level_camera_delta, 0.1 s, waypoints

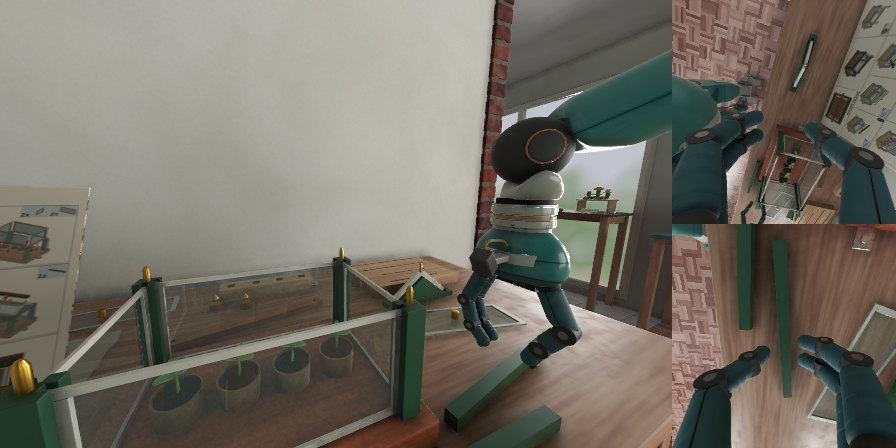R 219 189 263, 0 100 0, -51 0 86, 29, tips 0 -24 146, 12 23 147, -12 23 147. L -314 -65 4, 0 100 0, -60 0 80, 45, tips 0 32 146, 12 -31 147, -12 -31 147. Base. Head -22 8. Camera 247, 0 14 99, 100 0 0

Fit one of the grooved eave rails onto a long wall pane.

R499511500500498500499t500500500i500500500m500500500 L500500500500501500499t500500500i500499500m500500500 B500500500 E501500
